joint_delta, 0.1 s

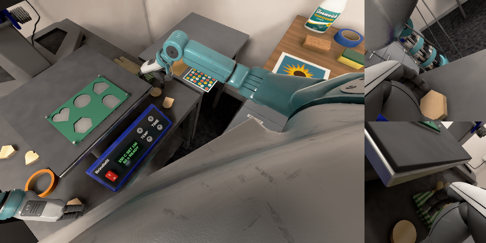R joints 42 29 -41 91 49 -65 -7, 537 -136 889, 1 1 -100, 73 68 1, 66, tips 15 6 124, 21 88 125, 4 88 125. L joints 45 75 -77 112 106 -66 -104, 246 305 841, -1 -1 -100, 59 80 -2, 57, tips 16 -11 124, 21 -83 125, 4 -83 125. Torso joints 350. Base. Head -30 64. Camera 108 -31 1384, 38 -22 -90, -50 -87 0

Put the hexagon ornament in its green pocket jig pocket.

Rt500500500i500500500m500500500 L496496499494497503497492t499496500i500505500m500505500
